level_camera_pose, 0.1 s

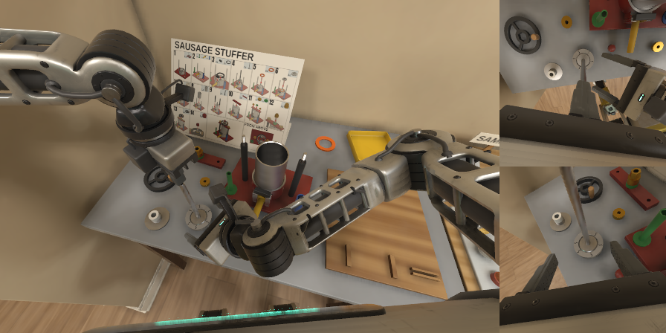R -100 438 170, -60 67 44, 60 0 80, 86. L -138 319 209, 0 100 1, 80 0 -60, 0. Base. Head -4 54. Camera 529, 0 81 59, 100 0 0
R475609292440567544560500580086 L466580302500600501580500440000 B500500500 E500500

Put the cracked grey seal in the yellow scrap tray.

R474613296439566544558500581086
